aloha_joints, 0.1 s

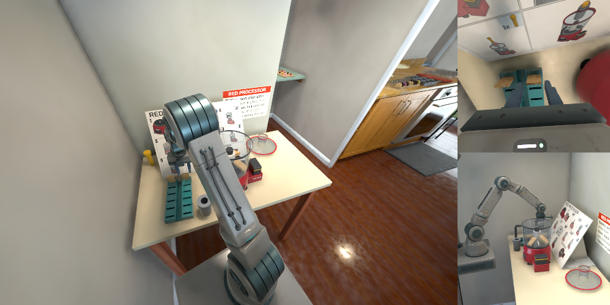R joints -12 31 -8 101 6 48 18, 572 59 95, 0 1 -100, -28 -96 -1, 44. Torso joints 554. Base. Camera -3 110 684, 66 -36 -66, -48 -88 0
[-0.212, 0.542, -0.134, 1.757, 0.106, 0.844, 0.314, 0.40, 0.554, 0.000, 0.000, 0.000]

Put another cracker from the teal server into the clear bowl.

[-0.216, 0.565, -0.135, 1.770, 0.098, 0.807, 0.312, 0.40, 0.554, 0.000, 0.000, 0.000]
